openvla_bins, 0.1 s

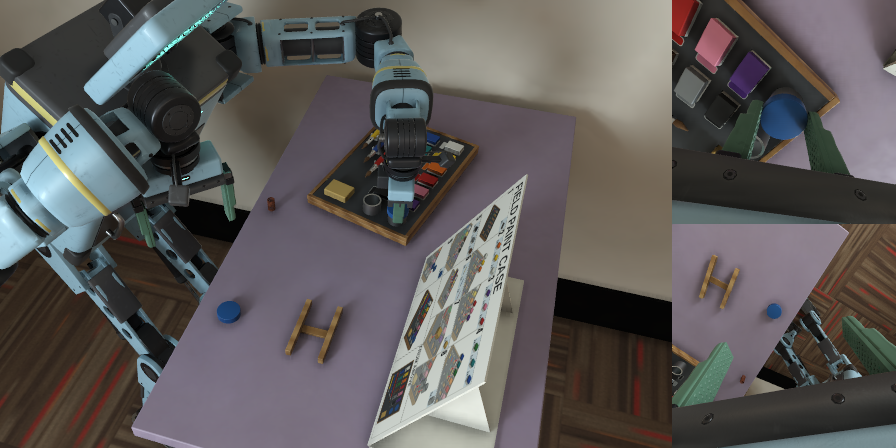R -212 0 1033, 1 70 71, -90 32 -30, 110. L 126 -34 1431, 1 57 82, -7 82 -57, 42. Base. Camera 1060, -1 -70 -71

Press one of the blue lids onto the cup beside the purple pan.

128 128 128 128 128 128 255 128 128 129 126 135 138 75 128 128 128
